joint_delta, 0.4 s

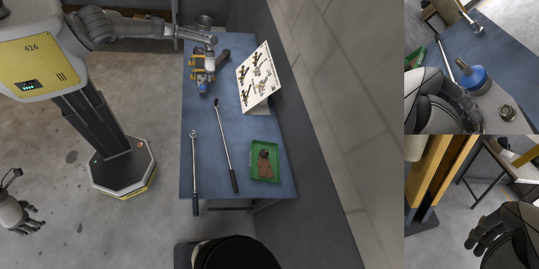R joints 43 69 -87 134 8 -62 90, 486 -224 193, 0 0 -100, 99 17 0, 43, tips 14 21 134, 25 81 135, 7 80 136, -11 81 131. L joints -44 46 47 65 104 -77 -94, 7 772 93, 1 0 -100, -93 36 -1, 7, tips 17 -39 133, 26 -64 135, 6 -61 135, -12 -47 60. Torso joints 922. Base. Camera 826 249 1025, -42 28 -87, 45 89 7

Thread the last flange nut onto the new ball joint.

R501499500500501499500501t500499500m500500500r500500500 L516517489468498468458493t500486495i498508498m500509495r500500500 B500500500
